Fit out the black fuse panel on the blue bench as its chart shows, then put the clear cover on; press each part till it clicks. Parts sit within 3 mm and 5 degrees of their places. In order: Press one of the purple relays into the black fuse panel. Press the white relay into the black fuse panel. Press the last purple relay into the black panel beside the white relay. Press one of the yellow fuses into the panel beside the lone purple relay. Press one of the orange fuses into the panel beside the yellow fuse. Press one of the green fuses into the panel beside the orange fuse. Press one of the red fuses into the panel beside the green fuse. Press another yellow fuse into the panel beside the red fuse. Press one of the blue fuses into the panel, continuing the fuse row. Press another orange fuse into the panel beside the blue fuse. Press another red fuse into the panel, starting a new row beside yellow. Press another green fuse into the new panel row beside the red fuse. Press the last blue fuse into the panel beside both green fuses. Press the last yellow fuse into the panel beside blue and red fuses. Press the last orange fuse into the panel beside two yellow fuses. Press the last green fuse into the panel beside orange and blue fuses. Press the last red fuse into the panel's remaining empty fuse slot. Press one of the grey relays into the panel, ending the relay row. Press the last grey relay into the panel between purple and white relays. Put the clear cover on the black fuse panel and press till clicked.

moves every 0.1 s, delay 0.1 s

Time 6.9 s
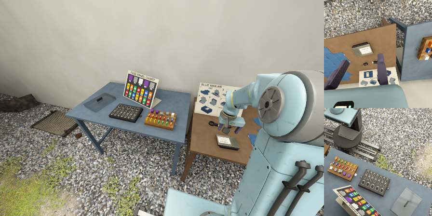C540 R577615343500600499403500526072e550522279 E515540

hold
B500502503
B500509512
B500519525
B501528536
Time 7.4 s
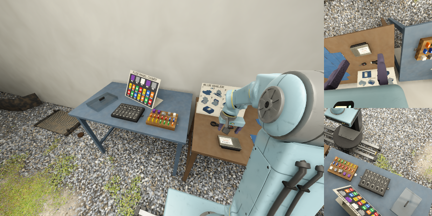C540 R577615343500600500403500526072e551522279 E515540

B502537548
B503544557
B506550565
B509554570
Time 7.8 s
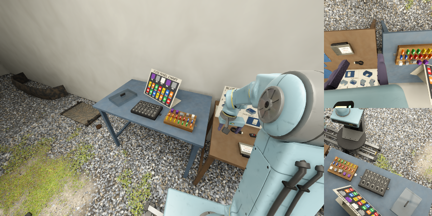C540 R577615343500600499403500526072e554522278 E515540

B512557575
B516557576
B520558578
B522554575
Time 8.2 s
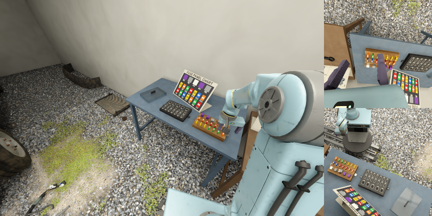C540 R577615343500600499403500526072e554522277 E515540

B523550572
B523542565
B523535556
B520530548
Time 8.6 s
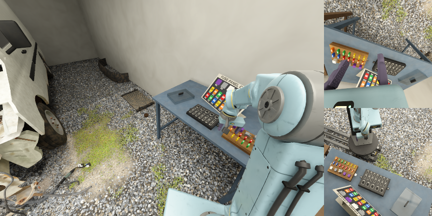C540 R577615343500600499403500526072e553522277 E515540

B514519538
B506506526
B500500514
hold
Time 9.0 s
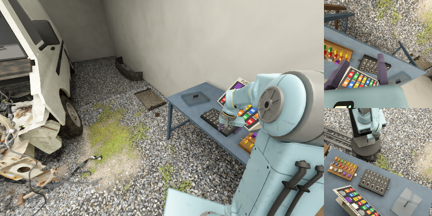C540 R577616343500600499403500526072e550522279 E515540

hold
hold
hold
hold
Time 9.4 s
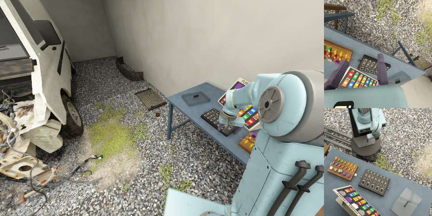C540 R577615343500600499403500526072e550522279 E515540

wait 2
E491501
E468503
E438506
E415508
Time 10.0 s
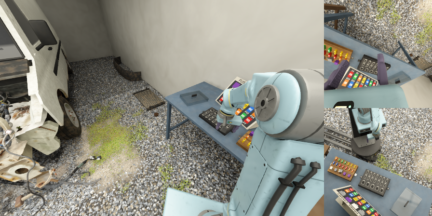C540 R572615346500600499402500522072e548522281 E512541

E410509
E428507
hold
hold
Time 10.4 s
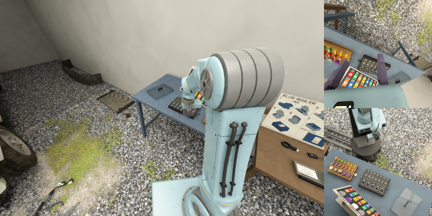C542 R528615365500600499401500487072e527521296 E492543

hold
hold
hold
hold
hold
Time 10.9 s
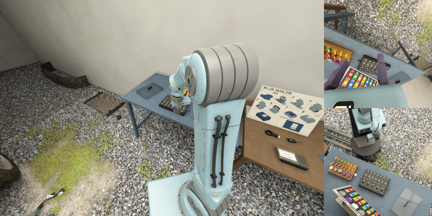C543 R518614367500600499402500481072e523521297 E489543

R510502502498494500460
R521504505496487499500
R531506509494478497500
R536507509492471496500
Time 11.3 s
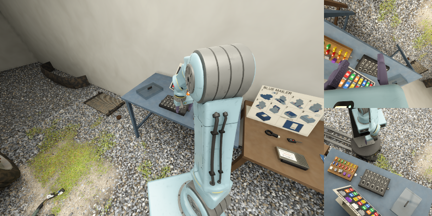C543 R524616368501600495405500468072e523522300 E488543

R539507510491468494500
R538506510491467493500
R535506509492467492500
R534506509494466492500
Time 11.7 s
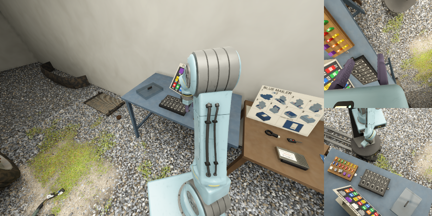C543 R541618372515598486431500427051e525525310 E488543

R532506509495467491500
R531505509496467490500
R531506510497467489500
R532506511499467489500
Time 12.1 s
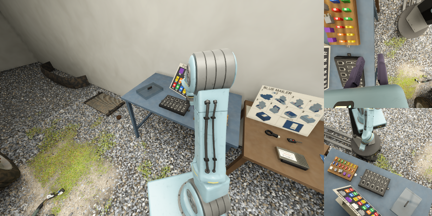C543 R555621376534594491475500403032e527527314 E489543

R531507511500467489500
R530507511501468490500
R531507512503467490500
R531508513504467490500
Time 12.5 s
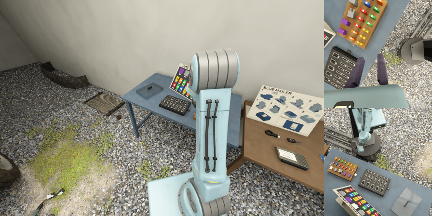C543 R568624381548587511524500403032e529527315 E489543

R529508512505470491500
R526507512505474492500
R522507510505477494500
R517507507504483496500
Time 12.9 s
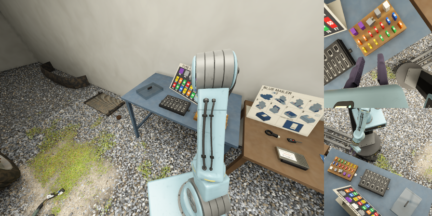C543 R580627387548579538563500422032e529528317 E488543

R512505505502488498500e463521523
R511502506502489498500e473520522
R514502506503489497500e485518521
R514503507504489497500
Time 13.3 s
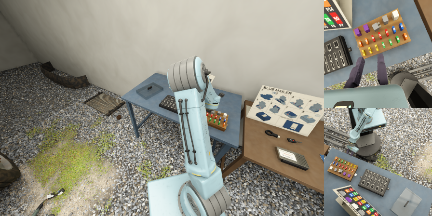C543 R586630389542576550576500435032e517536326 E488543

R515504506504489498500
R513503505503491498500
R509502503501494499500
R503501502501497499500
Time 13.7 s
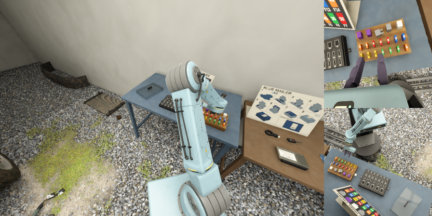C543 R592631391537572559585500447032e516542334 E488543

R502501501501499500500
hold
hold
hold
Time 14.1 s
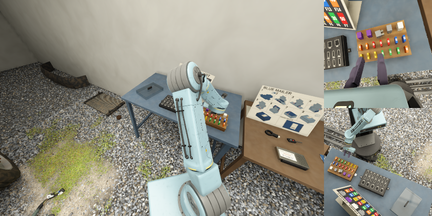C543 R593631392536572560586500449032e517543335 E488543

R499501501
R500505509
R500511518
R500518529
R500521536
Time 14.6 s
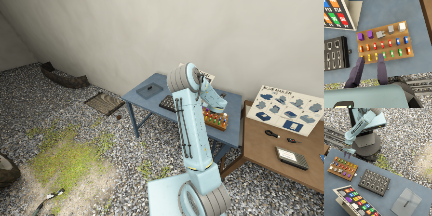C543 R593634396536572560586500449032e517545338 E488543

R499524541499499500500
R499525542
R500526541500500501500
R500526539
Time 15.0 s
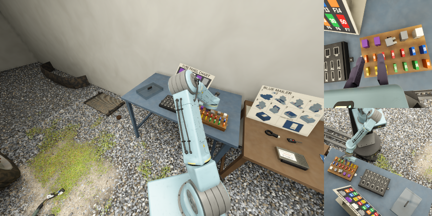C543 R592644412535572559586500449032e520556348 E488543

R500522532
R499519525
R500514516
R500510510
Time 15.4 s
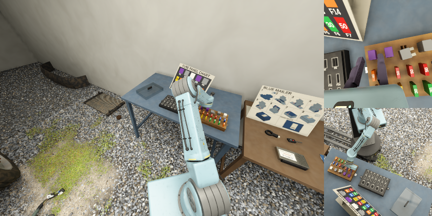C543 R592654427535573559586500449032e524567356 E488543

R500508505
R500505502
R500503500
R500501500
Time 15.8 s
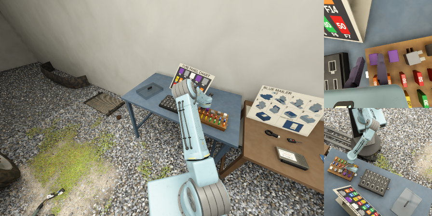C543 R592658429535573559586500449032e524571358 E488543

hold
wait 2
R500505500
R501511500
R500514501
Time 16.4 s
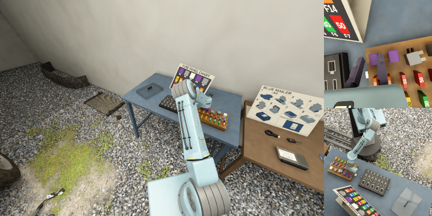C543 R592659429535572559586500449032e524572359 E488543

R500513501
R498509501
R498505501
R498502501
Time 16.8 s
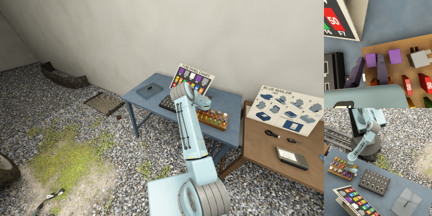C543 R592664430535572559586500449032e523576361 E488543

hold
hold
R500500500500499500468
hold
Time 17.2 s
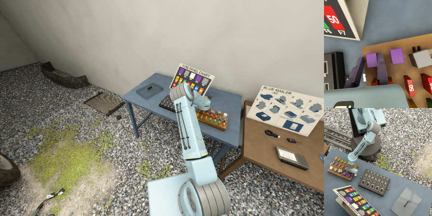C543 R592664430535572559586500449032e523577361 E488543

R500500500500500500500
hold
hold
hold
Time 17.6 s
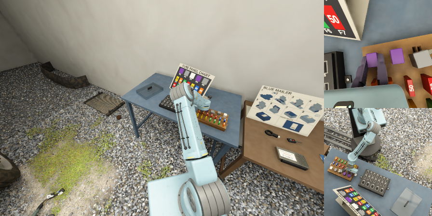C543 R592664430535572560586500449021e523577361 E488543

R500499500
R500492500
R500483500
R497475501
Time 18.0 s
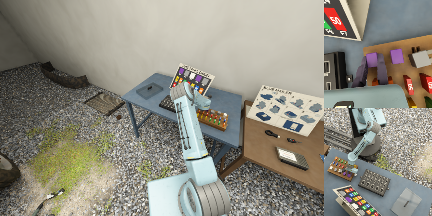C543 R592662430535572560586500450021e523576360 E488543

R492473504
R483479510
R476487515
R473494516
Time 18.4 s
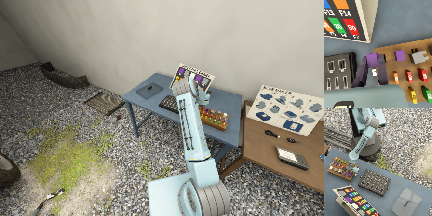C543 R586652433534572560586500450021e524566356 E488543

R475498515e498497497
R475500514e494501500
R474500515e481509502
R471500516e465520504
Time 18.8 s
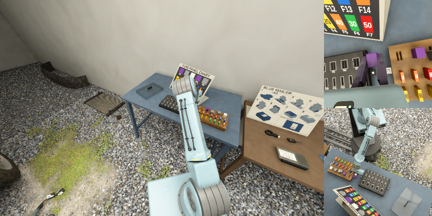C543 R576651439535572560586500449021e523565354 E489543

R470501517
R468500519
R463500522
R455500526
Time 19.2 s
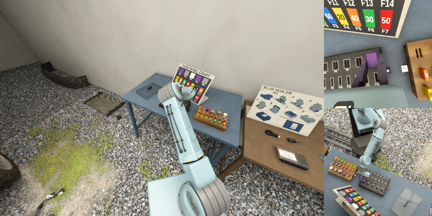C543 R562651448534572560586500450021e508574356 E488543

R454500526
R454500526
R456500526
R455500527
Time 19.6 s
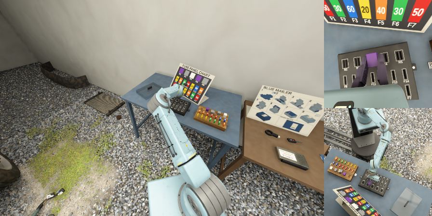C543 R542651459535572560586500450021e494589356 E488543

R456501526
R459502524500500501500
R467506520
R477511514
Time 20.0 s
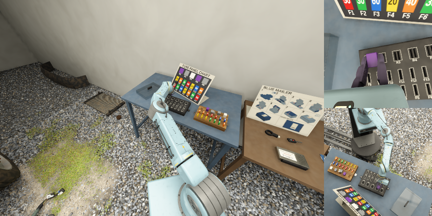C543 R524652470534573559586500450021e492603359 E489543

R486514508
R494512504
R498509502500500500500
R499506500
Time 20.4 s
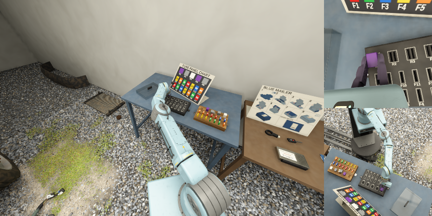C543 R519657473534573560586501450021e496611361 E488543

hold
hold
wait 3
R501505501
R501509501
